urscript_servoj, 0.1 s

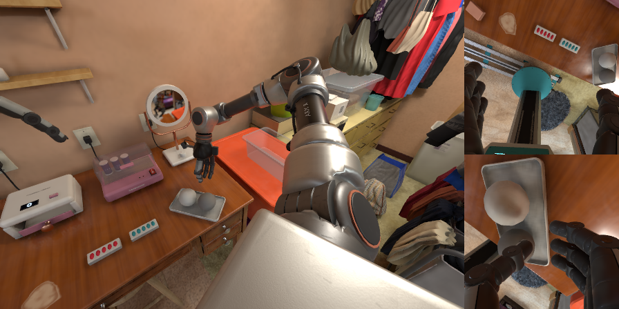R joints -48 114 19 92 -53 63 -106, 477 -443 93, -9 29 -95, 28 -91 -31, 20, tips 0 -20 145, 23 18 146, 0 18 146, -23 18 146. L joints 126 -3 -109 51 -49 98 -39, 547 -66 413, 0 0 -100, 0 -100 0, 126, tips 0 76 145, 23 -74 147, 0 -74 147, -23 -74 147. Torso joints 631. Base. Camera 97 -73 595, 43 -67 -60, -84 -54 0
servoj([-0.8349, 1.9881, 0.3363, 1.6006, -0.9203, 1.1057, -1.8544]) # right
rq_move(215) # right
set_thumb([0.000, -0.020, 0.145]) # right
set_index([0.023, 0.018, 0.146]) # right
set_middle([0.000, 0.018, 0.146]) # right
set_ring([-0.023, 0.018, 0.146]) # right
servoj([2.2053, -0.0520, -1.9053, 0.8973, -0.8603, 1.7115, -0.6798]) # left
rq_move(0) # left
set_thumb([0.000, 0.076, 0.145]) # left
set_index([0.023, -0.074, 0.147]) # left
set_middle([0.000, -0.074, 0.147]) # left
set_ring([-0.023, -0.074, 0.147]) # left
set_torso([0.631])
set_base([0.000, 0.000, 0.0000])

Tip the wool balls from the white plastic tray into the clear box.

servoj([-0.9180, 2.0017, 0.3391, 1.6200, -0.9220, 1.0111, -1.8537]) # right
rq_move(214) # right
set_base([0.000, 0.000, -0.0002])
